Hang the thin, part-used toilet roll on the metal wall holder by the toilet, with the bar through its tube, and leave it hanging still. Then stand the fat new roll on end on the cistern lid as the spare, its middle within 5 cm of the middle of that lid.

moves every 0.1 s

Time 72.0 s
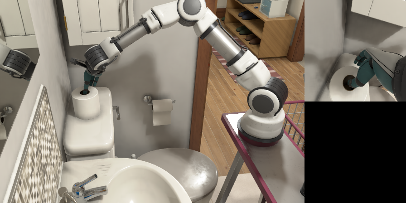C533 R430663526467594500501500600058t515510624i521583625m504583625r488584622e534581523

R516458496
R527461493
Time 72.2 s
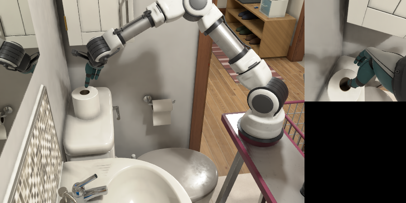C533 R434654526467594500501500600058t515510624i521583625m504583625r488584622e539576521

R532468491
R530477492
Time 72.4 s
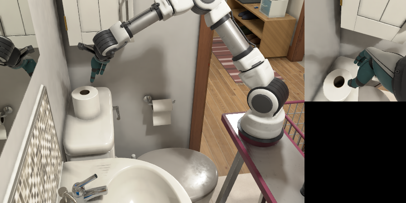C533 R441648524467594501501500600058t515510624i521583625m504583625r488584622e546570520

R524485494
R517489495e513491500
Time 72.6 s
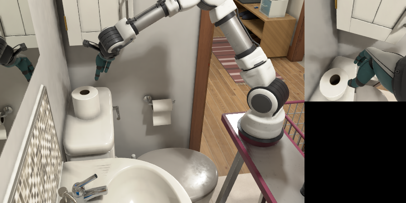C533 R445646523467594500501500600058t515510624i521583625m504583625r488584622e551566519

R510494497
R504497499
